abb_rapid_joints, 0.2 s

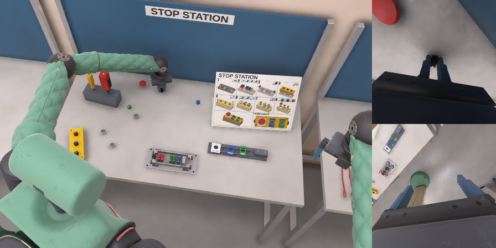R joints 129 75 -97 107 -71 116 -145, 605 -533 650, 0 0 -100, 0 -100 0, 110. L joints 79 42 -105 71 -91 66 -97, 908 380 17, 0 0 -100, 80 -60 -1, 17. Torso joints 840. Base. Camera 1 -429 1525, 45 31 -84, 59 -80 2
T_ROB_R: MoveAbsJ [128.5,75.4,-96.7,106.6,-71.1,115.8,-145.0], vmax, fine, tool0;
T_ROB_R: g_MoveTo 110.0;
T_ROB_L: MoveAbsJ [78.5,42.0,-104.7,70.8,-91.2,66.0,-96.8], vmax, fine, tool0;
T_ROB_L: g_MoveTo 16.8;
Set_torso [839.7];
Set_base [0.0,0.0,0.0];

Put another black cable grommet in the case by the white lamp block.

T_ROB_L: MoveAbsJ [79.5,42.7,-104.5,72.7,-91.3,66.7,-96.2], vmax, fine, tool0;
T_ROB_L: g_MoveTo 8.8;
